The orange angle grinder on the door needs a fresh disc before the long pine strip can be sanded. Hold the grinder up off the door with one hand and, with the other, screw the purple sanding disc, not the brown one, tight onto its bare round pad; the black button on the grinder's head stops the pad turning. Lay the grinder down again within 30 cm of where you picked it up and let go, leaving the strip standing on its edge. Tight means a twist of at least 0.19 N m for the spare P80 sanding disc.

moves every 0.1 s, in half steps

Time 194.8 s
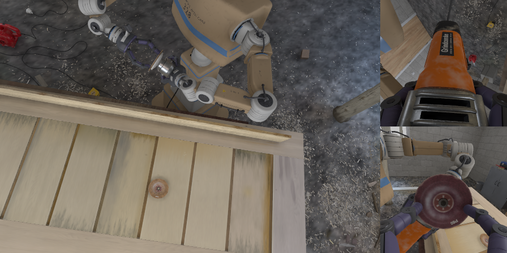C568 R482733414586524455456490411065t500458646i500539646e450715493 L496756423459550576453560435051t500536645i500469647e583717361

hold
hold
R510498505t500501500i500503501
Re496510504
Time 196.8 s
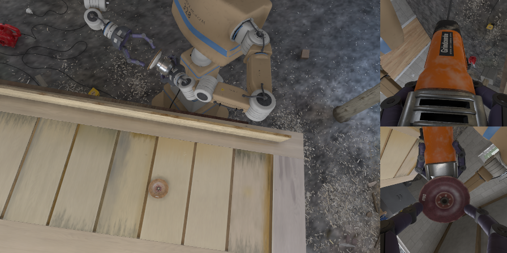C568 R477731417586524455550444566065t500459646i500541647e437714510 L496756423461552576453560435051t500536645i500469647e582716361

R503498506407474549500
R503496506409476548500
R501496504406476548500
R500496506409474548500
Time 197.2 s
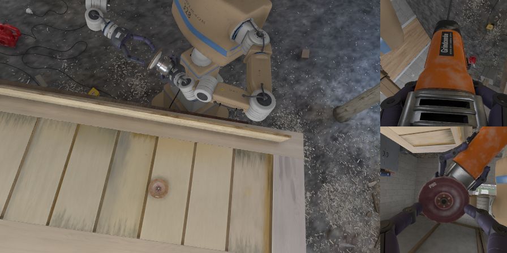C568 R477731417586524455543516589065t500459646i500541647e436713512 L496756423461552576453560435051t500536645i500469647e582716361

R500498506409474548500
R501498504407474549500
R504498504406474548500
R503496506406476548500
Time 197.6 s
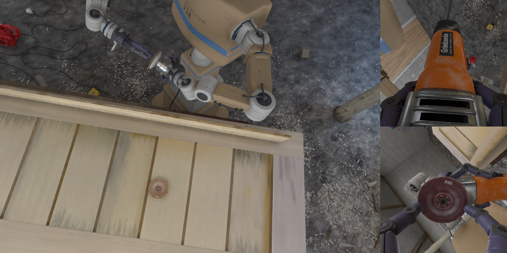C568 R477731417586524455510579560065t500459646i500541647e437711512 L496756423461552576453560435051t500536645i500469647e582716361

R501498504409476548500
R501496504409474548500
R501496504407474549500
R503498506409474548500
